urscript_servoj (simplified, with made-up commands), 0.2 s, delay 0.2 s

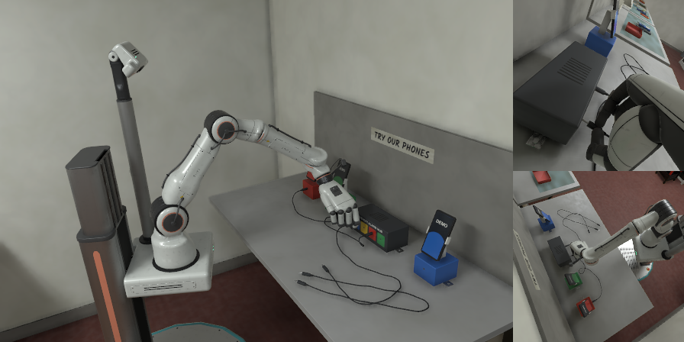R joints -20 32 92 -64 66 102, 715 100 835, 16 6 -99, 34 -94 0, 0, tips 25 53 154, 27 78 156, 9 64 89, -14 61 80, -31 59 72. Torso joints 419. Base. Camera 348 -1333 1697, 2 92 -38, 100 -5 -7
servoj([-0.3545, 0.5641, 1.6024, -1.1243, 1.1574, 1.7815])
rq_move(255)
set_thumb([0.025, 0.053, 0.154])
set_index([0.027, 0.078, 0.156])
set_middle([0.009, 0.064, 0.089])
set_ring([-0.014, 0.061, 0.080])
set_little([-0.031, 0.059, 0.072])
set_torso([0.419])
set_base([0.000, 0.000, 0.0000])

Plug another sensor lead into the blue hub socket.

servoj([-0.3615, 0.5749, 1.5852, -1.1234, 1.1681, 1.7775])
rq_move(254)
set_thumb([0.032, 0.073, 0.143])
set_index([0.030, 0.060, 0.145])
set_ring([-0.015, 0.061, 0.079])
set_little([-0.030, 0.059, 0.073])
set_base([0.000, 0.000, -0.0002])
